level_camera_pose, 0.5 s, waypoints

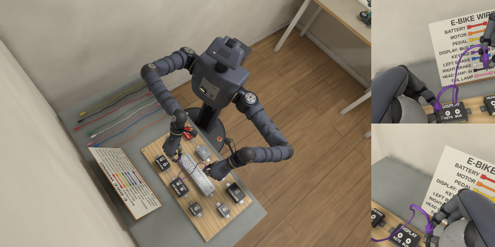R 106 1146 369, 38 90 -23, -66 8 -75, 0, tips 14 39 123, 16 60 125, 7 44 65, -9 40 59, -21 39 54. L 244 1146 322, -35 90 25, 66 4 75, 0, tips 14 -37 124, 16 -58 126, 7 -45 63, -10 -43 56, -20 -38 53. Base. Camera 1448, 11 89 44, 99 -12 0
R527786342538590477434508425000t500500500i500500500m500500500r500500500l500500500 L561786331465590525566504575000t500500500i500500500m500500500r500500500l500500500 B500500500

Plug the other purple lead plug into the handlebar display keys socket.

R535821322544584468439502421000t504524490i504477490l501501500 L559820298458584534561498579000t504474488i505526488r500500499l501500500
